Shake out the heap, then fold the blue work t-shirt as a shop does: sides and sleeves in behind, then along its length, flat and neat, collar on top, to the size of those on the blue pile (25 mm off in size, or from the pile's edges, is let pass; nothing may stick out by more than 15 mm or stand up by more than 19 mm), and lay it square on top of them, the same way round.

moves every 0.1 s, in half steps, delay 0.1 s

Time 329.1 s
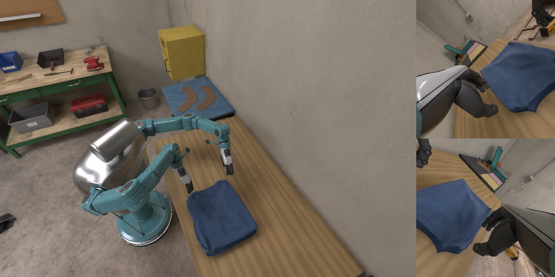C548 R470733376505600493550491414044t515517624i521576626m505576626e431668338 L522734402504599488467513594044t515483624i521423626m504424625e468714481

R493550523471492482500e524532567 L488548517470506490500
R495552519470490480500e530548558 L490550513471506492500
R495556514469490483500e531562554 L492554509471506492500
R498560507472492484500e529568548 L495556504473506491500
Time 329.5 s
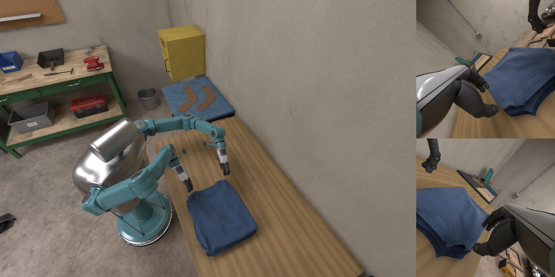C548 R469742379518595475552469420044t515517624i521576626m505576626e435674348 L520743404509595469472532590044t515483624i521423626m504424625e463724490

R501562502475492484500e523562543 L499560498473506491500
R505564494477492483500e515554542 L501564492474508492500e485542504
R509562488479492483500e509548538 L503566488475508494500e481562485
R507540492e504528525 L504544492485504497500
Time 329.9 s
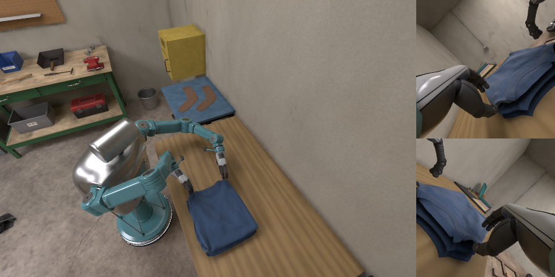C548 R470756379533584457551446433044t515517624i521576626m505576626e440689359 L520756403513585449480553582044t515483624i521423626m504424625e457740493

R503516498498498497500e502512509
L502500499499500498500
R499500498500500500500
hold
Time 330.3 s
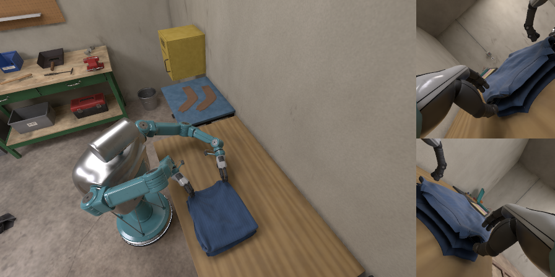C548 R471760378536582455551443436044t515517624i521576626m505576626e440690360 L520760402514582444482558580044t515483624i521423626m504424625e456743491

hold
R505502496 L501502494
R507506492 L503508490
R509508488 L503508488
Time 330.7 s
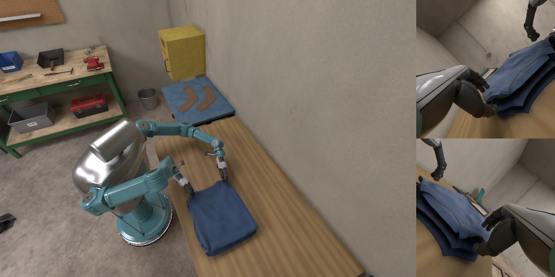C548 R472760377536582455551443436044t515517624i521576626m505576626e440691360 L520761401514582444482558580044t515483624i521423626m504424625e457743491

R507506487e506512488 L503506488
R509502488e505506484 L503502485
R509502488e505508486 L503502485
R507500487 L503500485
